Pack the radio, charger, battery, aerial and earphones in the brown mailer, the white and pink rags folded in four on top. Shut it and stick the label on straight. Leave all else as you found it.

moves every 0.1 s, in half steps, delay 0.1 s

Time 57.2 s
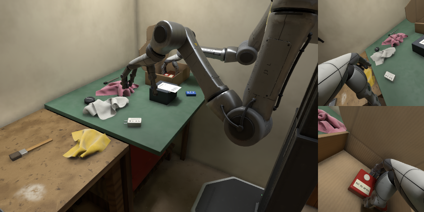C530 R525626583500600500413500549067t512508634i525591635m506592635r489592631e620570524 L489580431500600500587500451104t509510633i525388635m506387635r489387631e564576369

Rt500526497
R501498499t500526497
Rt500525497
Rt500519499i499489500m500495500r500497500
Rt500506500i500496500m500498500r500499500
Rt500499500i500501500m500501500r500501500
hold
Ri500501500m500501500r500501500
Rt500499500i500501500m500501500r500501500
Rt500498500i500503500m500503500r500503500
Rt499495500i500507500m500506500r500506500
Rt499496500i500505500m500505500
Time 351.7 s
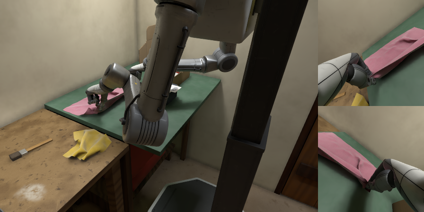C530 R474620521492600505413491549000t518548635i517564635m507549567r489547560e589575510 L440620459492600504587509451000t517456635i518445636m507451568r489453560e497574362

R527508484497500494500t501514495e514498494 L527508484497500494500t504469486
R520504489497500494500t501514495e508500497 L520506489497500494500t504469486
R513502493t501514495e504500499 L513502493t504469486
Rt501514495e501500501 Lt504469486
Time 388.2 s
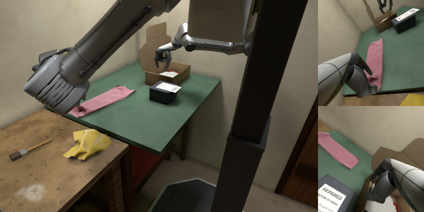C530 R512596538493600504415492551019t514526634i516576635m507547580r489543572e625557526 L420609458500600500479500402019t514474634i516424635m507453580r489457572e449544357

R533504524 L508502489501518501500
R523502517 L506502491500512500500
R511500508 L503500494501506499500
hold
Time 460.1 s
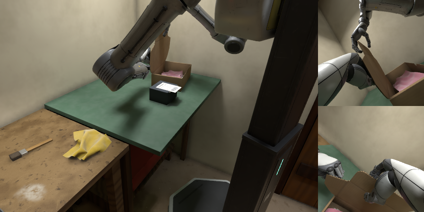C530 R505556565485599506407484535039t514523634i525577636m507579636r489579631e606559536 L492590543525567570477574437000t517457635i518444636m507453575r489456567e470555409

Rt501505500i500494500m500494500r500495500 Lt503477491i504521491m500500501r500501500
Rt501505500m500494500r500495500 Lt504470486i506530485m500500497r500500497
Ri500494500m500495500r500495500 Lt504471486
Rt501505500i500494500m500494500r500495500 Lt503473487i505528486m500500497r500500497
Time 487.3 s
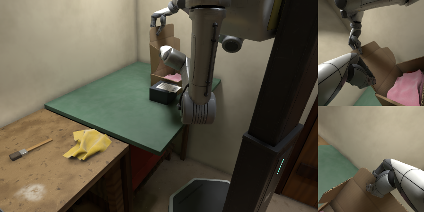C530 R501556566486599505407485534000t517543634i524557636m507554635r489553629e603558537 L515587528488577563514564425000t518455635i519445636m507452569r489454562e534578392

Rt504531485 Lt502482493i502518493r500501502
Rt504531485 Lt502480492i501521491
Rt504531485m500496498 Lt502479492
Rt505531485 Lt501488496i502512496
Rt505531485 Lt500499500i498500500m500501503r500500502
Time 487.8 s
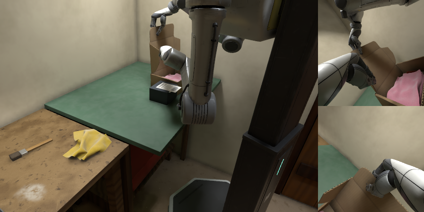C530 R501556566486599505407485534000t517543634i524557637m507554635r489553629e603558537 L515587528488577563514564425000t518455635i520445636m507452571r489455564e534578392

Rt505531485m499497499 Lm500501506r500501504
Rt505531485 Lt501486495i501512495r500501504
Rt505531485 Lt502482493i503517493m500500501r500500501
Rt505531485m500496498 Lt502481493i503518493m500500498r500499498
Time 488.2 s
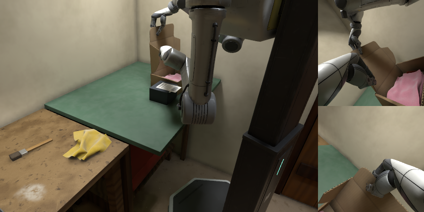C530 R501556566486599505407485534000t517543634i524557637m507554635r489553629e603558537 L515587528488577563514564425000t517456635i518445636m507453576r489456568e534578392

Lt503474488i504526488m500500497r500500497
Lt503475489i502525488m500500497r500499497
Lt501492497i497508497m500500497
Lt501488496i500511496m500500499r500499500
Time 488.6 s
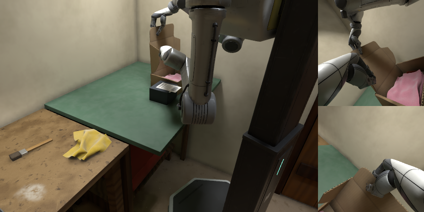C530 R501556566486599505407485534000t517543634i524557637m507554635r489553629e603558537 L515587528488577563514564425000t518455635i519445636m507453573r489455564e534578392

Lt502481492i503518492
Lt502482493i503517493r500501500
Lt502482493r500500499
Lt503472488i504526487m500499499
Lt503472488i505526487m500499498r500499498
Lt503473488m500499497r500499498
Lt503476490i504523489
Lt503476490
Lt503476490
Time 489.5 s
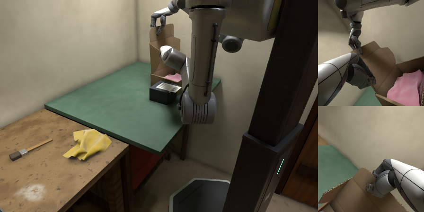C530 R501556566486599505407485534000t517543634i524557637m507554635r489553629e603558537 L515587528488577563514564425000t518455634i518445635m507452569r489454562e534578392

Lt503476489
Lt503476489
Lt503475489i505524489
Lt503473488i505527487
L501500499499502501500t503476489i505523489m500500501
Rt508531485 L503502500496506501500t501490495i502510495m500501505r500502504
L504506499492508503500t499505499i499494500m500502508r500503507
Rt508531485 L504508499486512506500t498511500i498485501m500502508r500502508
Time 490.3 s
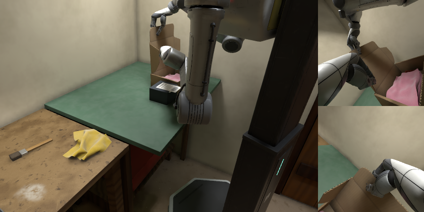C530 R501556566486599505407485534000t517543634i524557637m507554635r489553629e603558537 L515588528489579561511562422000t517456634i518444635m507453574r489456565e529578393

Rt508531485 L507510501483516506500i498489500m499500506r500501506
Rt508531485 L507514501482520507500i499493500
Rt508531485 L507516499479522507500
Rt508531485 L507516499477522509500m500500501
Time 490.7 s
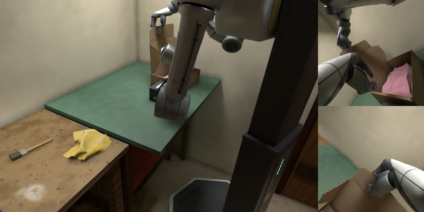C530 R501556566486599505407485534000t517543634i524557637m507554635r489553629e603558537 L517591528492586551496550414006t516466634i517434635m506453580r489457571e510575396

Rt508531485 L508516500477520509500
Rt509531485 L510516501477520509500
Rt509531485 L510514501477522509500
Rt509531485 L508516500476522507500
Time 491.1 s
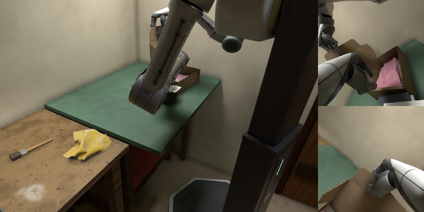C530 R501556566486599505407485534000t517543634i524557637m507554635r489553629e603558537 L518595528493592539481537409007t516466634i517434635m507453580r489457571e497571401

Rt509531485 L508516500477522506500
Rt509531485 L510516501479522507500
Rt509531485 L510516501477520509500
Rt509531485 L511516500477520509500
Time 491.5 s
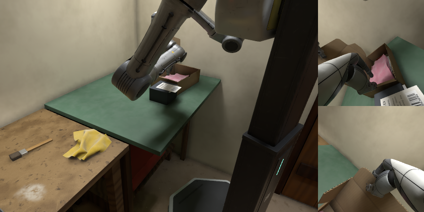C530 R501556566486599505407485535000t517543634i524557637m507554635r489553629e603558537 L520600528491597522462517409007t516466634i517434635m507453580r489457571e481563414

Rt509531485 L511514500479520507500
Rt509532485 L508512500482518504500
Rt509532484m499497498 L506510500484514504500
Rt509532484 L506506500489510503500
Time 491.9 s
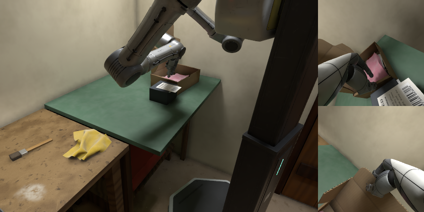C530 R501556566486599505407485534000t517543634i524558637m507554635r489553629e603558537 L522604527488599510450502413007t516466634i517434635m507453580r489457571e474556424

Rt509531484 L504502501493506501500
Rt509531484m500496498 L503500500
Rt509531485
Rt509531485
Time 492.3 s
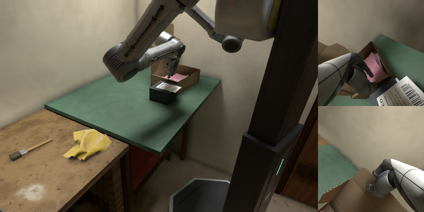C530 R501556566486599505407485535000t517543633i524558637m507554635r489553629e603558537 L522604527488599507448499415007t516466634i517434635m507453580r489457571e474555426

Rt509531485
Rt509531485 L500500497
Rt509531485 L500504497
Rt510531485 L500508500
Rt510531485 L500514500
Rt510531485 L499516499
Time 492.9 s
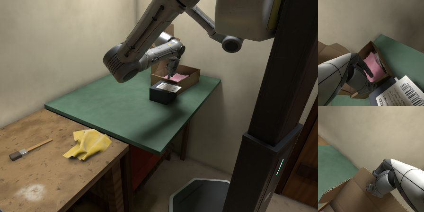C530 R501556566486599505407485535000t517543633i524558637m507554635r489553629e603558537 L522606527488599507448499415007t516466634i517434635m507453580r489457571e474556426

Rt510531485 L499516499
Rt510531485m499497499 L500514500
Rt510531485 L500510500
Rt510531484 L500504497
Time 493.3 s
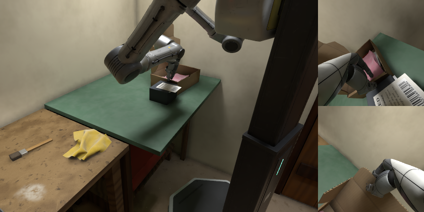C530 R501556566486599505407485534000t517543633i524558637m507555635r489553629e603558537 L522610527488599507448499415007t516466634i517434635m507453580r489457571e475556425

Rt510531485m500496498
Rt510531485m500495498 L501500499
Rt510531485
Rt510532484m500496498
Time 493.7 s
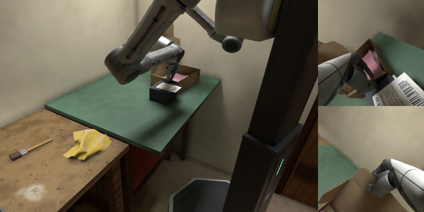C530 R501556566486599505407485535000t517543633i524558637m507554635r489553629e603558537 L522610527488599507448499415007t516466634i517434635m507453580r489457571e475556425

Rt510532484 Lt500496500i500503500
Rt510532484 Lt501495500i501504500
Rt510532484m499497498 Lt501495500i501504500
Rt510532484 Lt501495500i501505500
Rt510532484 Lt501495500i500504500
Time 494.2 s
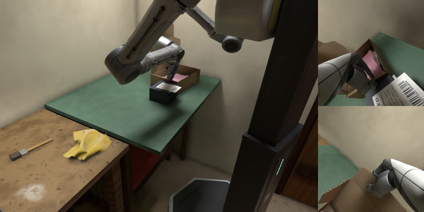C530 R501556566486599505407485534000t517543633i524558637m507555635r489553629e603558537 L522610527488599507448499415001t516462634i518437635m507453580r489457571e475557425

Rt510532484m500496498 Lt500499500i500501500
Rt510531484 Lt501486495i502513495m500500498r500500499
Rt510532484 Lt503473488i505526488m500500496r500500497
Rt510532484 Lt505463481i507534480
Rt510532484 Lt504465482m500500497r500500497
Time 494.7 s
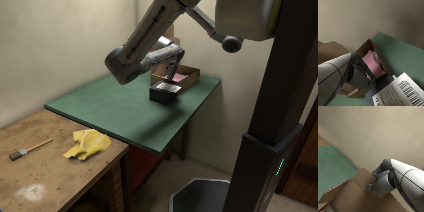C530 R501556566486599505407485534000t517543633i524558637m507555635r489553629e603558537 L522610527488599507448499415000t517459634i517440635m507453578r489457569e475556425

Rt510532484 Lt504464482i507534481m500500497r500500497
Rt510532484 Lt504464482m500500497r500500497
Rt510532484 Lt504464481m500500497r500500497
Rt510532484 Lt504464482m500500497r500499497
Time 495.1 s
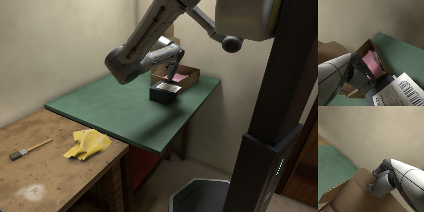C530 R501556566486599505407485534000t517543633i524558637m507555635r489553629e603558537 L522610527488599507448499415000t517459634i518441635m507453574r489457566e475556425

Rt510532484 Lt504464482m500500497r500499497
Rt510532484 Lt504465482m500500497r500499497
Rt510532484 Lt504465482m500500497r500499498
Rt510532484 Lt504465482m500500497
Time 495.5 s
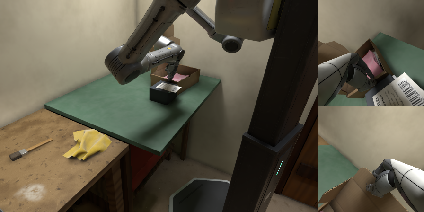C530 R501556566486599505407485534000t517543633i524558637m507555635r489553629e603558537 L522610527488599507448499415000t517459634i518441635m507452571r489456562e475556425

Rt511532484m499497499 Lt504465482m500499497r500498499
Rt511532484 Lt504465482
Rt511532484 Lt504465482
R500500500t511532484m500496498 L500500500t504465482
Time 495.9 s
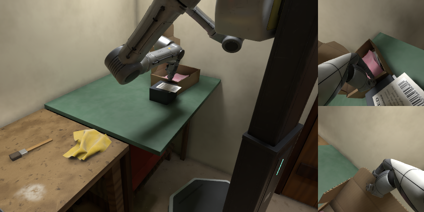C530 R501556566486599505407485534000t517543633i524558637m507555635r489553629e603558537 L522610527488599507448499415000t517459634i518441635m507451568r489454561e475556425

R497500500t511532484 L499500501t504465482
R494500500t511532484 L496500504t504465482
R492498503501500501500t511532484 L494500509t504465482
R487498504501502501500t511532484 L490500513501498501500t504465482
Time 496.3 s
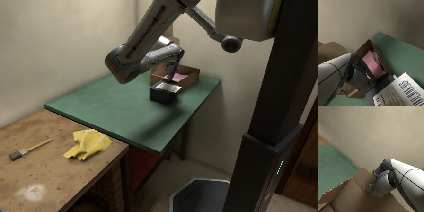C530 R500556566486599506408485535000t517543633i524558637m507555635r489553629e602557537 L521610528488599507448499415000t517459634i518441635m507451568r489454561e475556426

R484498504501502501500t511532484i494468482 L487500513t504465482
R484498502500502500500t511532484i494468483 L487500513500498500500t504465482
R486498503500502500500t511532484 L487500513500498500500t504465482
R484498504501502501500t511532484 L487500510501498499500t504465482
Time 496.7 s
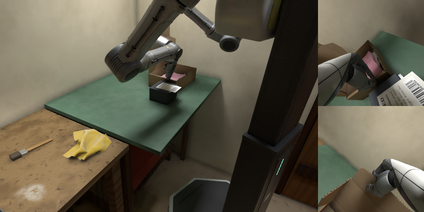C530 R496556568486599506409485537000t517543633i524557636m507555635r489554629e599556537 L519610531488599507449499414000t517459634i518441635m507451568r489454561e475555428

R484498502501504501500t511532484r500499500 L487500510503496500500t504465482
R483498500t511532484 L487500510t504465482
R483498500500502500500t511532484 L487500510500498500500t504465482
R483498500500504500500t511532484i494470483r500497499 L485500510500498500500t503465482
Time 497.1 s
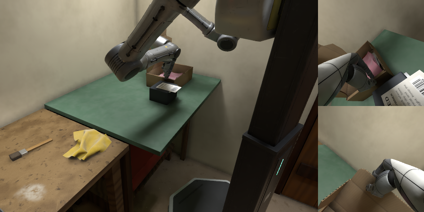C530 R493556569486599507410484540000t517543634i524556636m507556635r489555630e595555537 L516610534488599507451500413000t517458634i518441635m507451568r489454561e474555429

R484498499t511532484 L483500509t503465482
R486498497500502500500t511532484r500496498 L484500507500498500500t503465482i507534480
R486498497500502500500t511532484 L487500507t503465482
R489498497501502501500t511532484 L492500506501498501500t503465482
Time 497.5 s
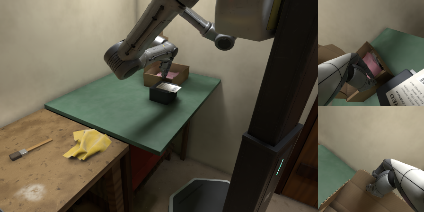C530 R489556569486599507411485542000t517543634i524555636m507556636r489555630e592554537 L513610536488599507452500412000t517458634i518440635m507451568r489454561e474554430

R491498497501502501500t511533484i494471484 L493500504t503465482
Rt511533484 L496500501t503465482
Rt511533484 Lt503465482
Rt511533483r500494497 Lt503465482
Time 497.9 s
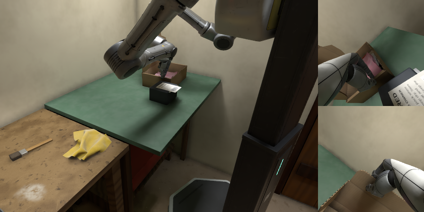C530 R488556569486599508411484543000t517542634i524555636m507556636r489556630e591554537 L511610536488599507453500412000t517458634i518440635m507451568r489454561e474554430

Rt511533483i494472484 Lt503465482
Rt511533483 Lt503465482
Rt511533483 Lt503465482
Rt511533483 Lt503465482
Rt511533483 Lt503466482
Rt511533484 Lt503466482
Rt506517494i497485494m500497499r500497499 Lt503466482
Rt500500499i500499500m500499500r500499500 Lt503466483
Rt500499500i500501500m500501500r500501500 Lt502466483
Ri500502500 Lt502466483
Rt500501500m500502500r500502500 Lt501470486i506530484
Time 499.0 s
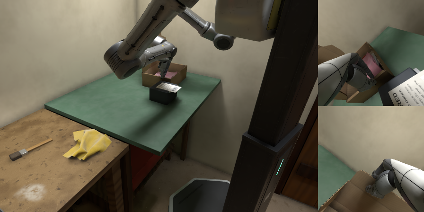C530 R488556569486599508411484543000t517539634i525556636m507556636r489556630e591554537 L511610536488599507453500412000t517458634i518440635m507451568r489454561e474554430

Rt500501500i500505501m500502500r500502500 Lt501475489i505526487m500500501
Rt500497499i500507499m500505500r500505500 Lt500481493i504521491m500500502r500500501
Rt499493499i501515498m500509499r500509501 Lt499486495i503516494m500501503r500501502
Rt499492500i500512497m499509500r500510501 Lt498491497i502511496m500501503r500501503
Rt499495501i500508500r500506501 Lt498490497m500501503r500501503
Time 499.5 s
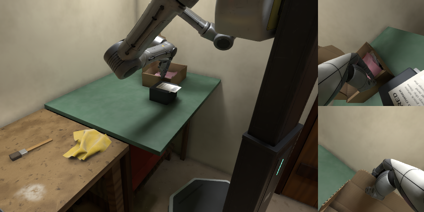C530 R488556569486599507411484543016t516533634i525567634m507565635r489565631e591554536 L511610537488599507453500412000t517459634i518440635m507452571r489454562e474554430

Rt500500501i500501501r500503500 Lt498490497m500500503r500501503
Lt499490497i502511496
Lt499489496m500500502
Lt499489496r500500501
Lt498489497
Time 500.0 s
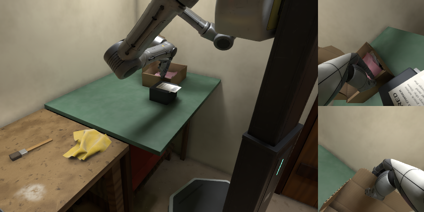C530 R488556569486599507411484543018t516533635i525568635m506568636r489568631e591554536 L511610537488599507453500412000t517460634i518440635m507453574r489455566e474554430

Lt498489497
Lt498489497
Lt498489496
Lt498489496
R503498503 Lt498489496
R506496508 Lt498490497
R510496515500500503500 Lt498490497
R514496523 Lt498490497
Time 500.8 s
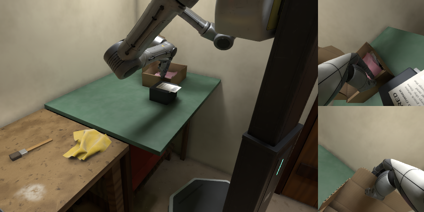C530 R488556570486599508411484543018t516533635i525568635m506568636r489568631e591554537 L511610537488599507453500412000t517460634i518440635m507453574r489455566e474554430

R517496531500502503500 Lt498489497
R522494538501502504500 L501502499t498489497
R523494539 Lt498489496
R523494539503500503500 Lt498489496
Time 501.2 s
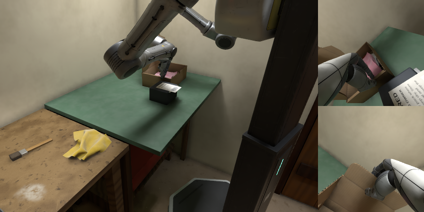C530 R492555578483598508412481543018t516533635i525568635m506568636r489568631e596553540 L511610537488599507453500412000t517460634i518440635m507453574r489455566e474554430

R523494542503500506500 L500504497t499488496i502512495
R523494539 Lt499488496
R522494538501502504500 Lt499488496i502513495
R520494534 L501504499t499486496i502514495
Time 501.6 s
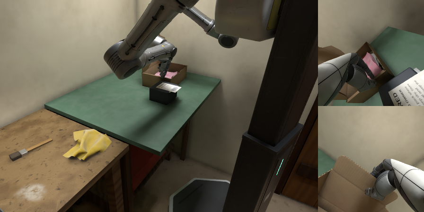C530 R496554586481598509412479543018t516533635i525568635m506568636r489568631e600552543 L511610537487599507453501412000t517460634i518440635m507453574r489455566e474554430

R514496525503500503500 Lt499485495i502515494
R511496520 Lt499484494i502516493m500500499r500500499
R509498511 Lt499483494i503517493
R503498503 Lt499482493i503518492
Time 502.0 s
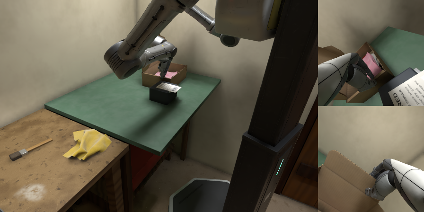C530 R500553593479597511413476543018t516533635i525568635m506568636r489568631e603551545 L511610537487599507453501412000t517460634i517440635m507453574r489455566e474554430

L500504497t499481493i503519492m500500499r500500499
Lt500480492i504520491
R500498497499500501500 Lt500479492i504521491m500500499
Lt500478491i504522490m500500499
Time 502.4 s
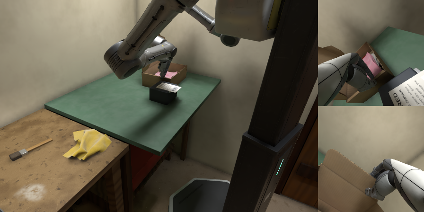C530 R500553593479597511413476543018t516533635i525568635m506568636r489568631e603551545 L511610537487599507453501412000t517459634i517440635m507452573r489455564e474554430

Lt500477491i505523490r500499499
Rt501505500i500497500m500496500r500497500 Lt500477490i504523489m500500499
Rt501507500i500496500m500494500r500496500 Lt500477491m500500499
Ri500496500r500496500 Lt500477490
Rt501506500i500495500m500494499r500496500 Lt500477491
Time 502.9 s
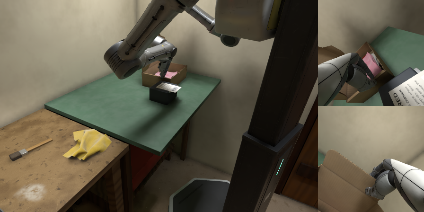C530 R500553593478597510413476543012t516537635i525566635m506565636r489566631e603551545 L511610537487599507453501412000t517459634i518441635m507452572r489454564e474554430

Rt501505500i500495500m500494499r500496500 Lt500477490
Rt501505500i500495500m500494500r500496500 Lt500477490
Rt501504500i500495500m500500499r500496500 Lt500477490
Rt500501499i500495500m500501499r500496500 Lt499477491
